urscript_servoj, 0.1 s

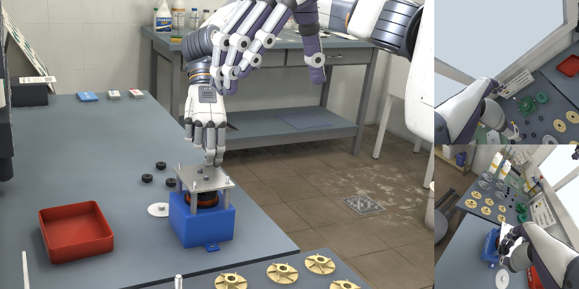R joints 108 64 -122 109 -61 43 133, 482 -227 140, 0 0 -100, 27 96 0, 21, tips 15 30 124, 24 66 126, 6 66 125, -10 40 66, -22 39 59. L joints 103 35 -73 100 72 -96 62, 572 116 391, 0 0 -100, -100 0 0, 96, tips 15 12 123, 21 -106 124, 4 -106 125, -13 -107 122, -28 -104 102. Torso joints 738. Base. Camera 819 528 505, -39 -84 -38, -92 39 6
servoj([1.8856, 1.1196, -2.1262, 1.9078, -1.0583, 0.7586, 2.3293]) # right
rq_move(198) # right
set_thumb([0.015, 0.030, 0.124]) # right
set_index([0.024, 0.066, 0.126]) # right
set_middle([0.006, 0.066, 0.125]) # right
set_ring([-0.010, 0.040, 0.066]) # right
set_little([-0.022, 0.039, 0.059]) # right
servoj([1.8041, 0.6046, -1.2691, 1.7500, 1.2488, -1.6832, 1.0764]) # left
rq_move(0) # left
set_thumb([0.015, 0.012, 0.123]) # left
set_index([0.021, -0.106, 0.124]) # left
set_middle([0.004, -0.106, 0.125]) # left
set_ring([-0.013, -0.107, 0.122]) # left
set_little([-0.028, -0.104, 0.102]) # left
set_torso([0.738])
set_base([0.000, 0.000, 0.0000])

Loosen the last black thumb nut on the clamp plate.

servoj([1.8707, 1.1160, -2.1118, 1.8913, -1.0332, 0.7806, 2.2758]) # right
rq_move(206) # right
set_thumb([0.015, 0.033, 0.124]) # right
set_index([0.024, 0.065, 0.125]) # right
set_middle([0.007, 0.066, 0.125]) # right
set_little([-0.021, 0.039, 0.060]) # right
servoj([1.8044, 0.6035, -1.2693, 1.7498, 1.2486, -1.6837, 1.0770]) # left
set_base([0.000, 0.000, 0.0001])
